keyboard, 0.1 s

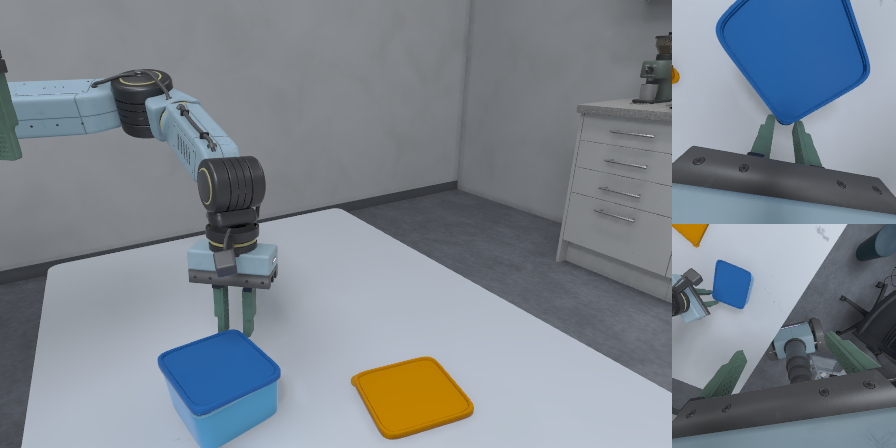R -314 68 332, 0 100 0, -28 0 -96, 110. L -152 357 533, -7 100 -5, -99 -6 12, 25. Camera 425, -1 36 93, 100 3 0

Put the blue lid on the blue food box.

L> a1 s1 i1 x6
